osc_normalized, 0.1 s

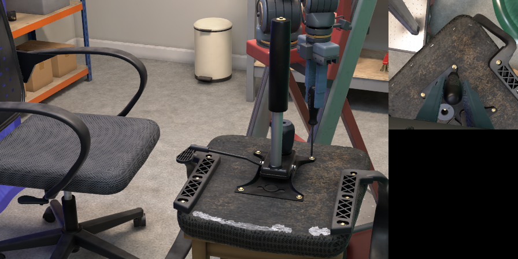R 253 475 804, 1 1 -100, -1 100 1, 33. Camera 1140 1846 1443, -34 -85 -41, -93 38 -2

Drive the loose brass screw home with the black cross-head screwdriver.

[0.005, 0.000, 0.002, -0.001, 0.001, 0.332, 0.64]
